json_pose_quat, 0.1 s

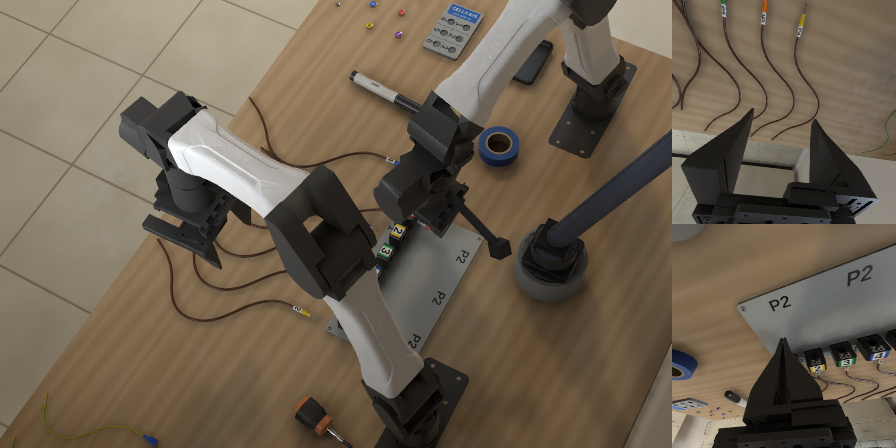R 162 28 25, 22 -4 -98, 14 99 -1, 1. L 386 220 116, 1 2 -100, -2 100 2, 75. Camera -181 756 1451, 29 -41 -87, -87 -49 -6
{"right": {"position": [0.162, 0.028, 0.025], "rotation": [0.110, 0.070, 0.991, -0.010], "gripper": 0.001}, "left": {"position": [0.386, 0.220, 0.116], "rotation": [0.005, -0.010, 1.000, 0.010], "gripper": 0.075}}

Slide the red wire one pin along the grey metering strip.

{"right": {"position": [0.147, 0.034, 0.026], "rotation": [0.120, 0.099, 0.988, -0.014], "gripper": 0.000}}
